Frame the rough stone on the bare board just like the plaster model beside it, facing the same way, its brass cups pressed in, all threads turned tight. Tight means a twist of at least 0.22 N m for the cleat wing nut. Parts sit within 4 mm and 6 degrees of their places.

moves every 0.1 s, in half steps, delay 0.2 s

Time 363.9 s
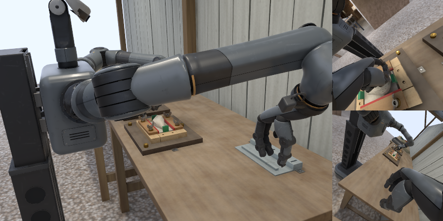C519 R554576390500600500464500593032t517522624i526570624m506571625r487540567e481532374 L485613576518598510586480548000t535423594i530388620m506459565r487462560e419550609

L463500472
L454502496i500498499
L456502518i500496498
L473500535
L493500543i500496498
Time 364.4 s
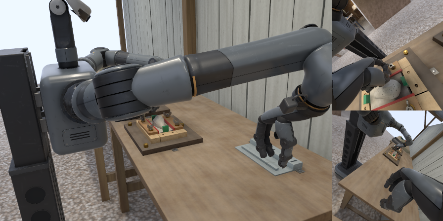C519 R555576389499600500465500594032t517522624i526570624m506571625r487540567e481532373 L478613570518598510585480548000t535423594i529393622m506459565r487462560e413547610

L515500541
L534500531
L543500507i500500501e540512499
L543500486i500500501e547510497
L530500467i500503502
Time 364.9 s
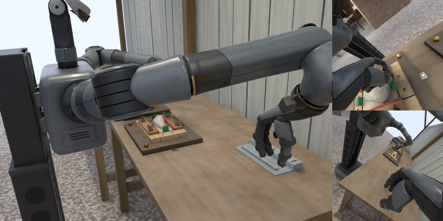C519 R554576389500600500464500593032t517522624i526570624m506571625r487540567e481532374 L480613579517598510585480549000t535423594i530385618m506459565r487462560e415548610

L514500449i500505502
L490500450i500503501
L470500462i500502500
L456500487
L454502511
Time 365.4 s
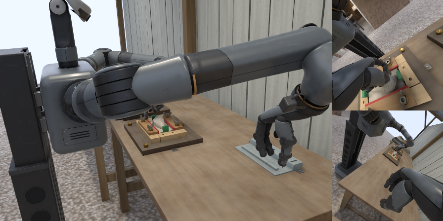C519 R555576389499600500464500593032t517522624i526570624m506571625r487540567e481532373 L484613570517598510586480548000t535423594i529392621m506459565r487462560e419549609

L466502532
R500500503 L484500544
L508500543i500498500
L529500534i500499500
R500500500 L543500515
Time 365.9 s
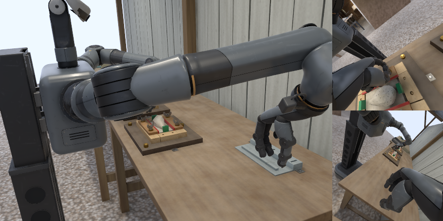C519 R554576389500600500465500593032t517522624i526570624m506571625r487540567e481532374 L476613576518598510585480549000t535423594i530390620m506459565r487462560e411546610

L546502494
L536500473i500504502
L519500456i499505502
L494500454
L474500460
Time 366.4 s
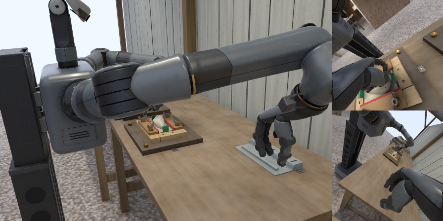C519 R555576390500600500464500593032t517522624i526570624m506571625r487540567e481532374 L485613576517598510585480548000t535423594i530390621m506459565r487462560e420550609

L459500481
L453502503
L464502525i500496499
L480500540
L503500544i500496498
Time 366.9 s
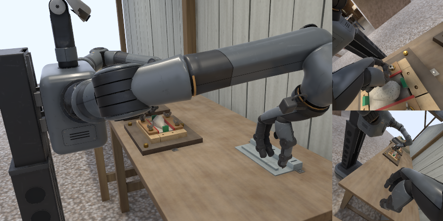C519 R555576389499600500465500593032t517522624i526570624m506571625r487540567e481532373 L478613570518598510585480548000t535423594i529393622m506459565r487462560e413547610

L522500539i500498499e511498499
L537502521
L546500502i500503501
L539500478
L528500461
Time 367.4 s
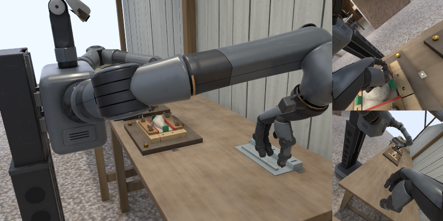C519 R554576389500600500464500593032t517522624i526570624m506571625r487540567e481532374 L481613579517598510585480549000t535423594i530385619m506459565r487462560e416548610

L504500451i500504502
L480500455
L462500474
L454500496i500498499
L459502518
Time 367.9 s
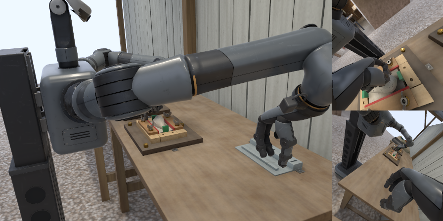C519 R555576389499600500464500593032t517522624i526570624m506571625r487540567e481532373 L483613569518598510585480548000t535423594i529393622m506459565r487462560e418549609

L473502535
L495500543i500496498
R502500501 L515498541i500497499
R502500501 L529500527
L535500511
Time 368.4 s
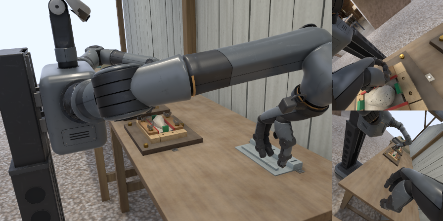C519 R554576389500600500464500593032t517522624i526570624m506571625r487540567e481532374 L477613576518598510585480549000t535423594i530388620m506459565r487462560e411547610

L533500498
L527500489i500504502
L521500484
L516500477i499506502
R502502494 L516500474i499507503
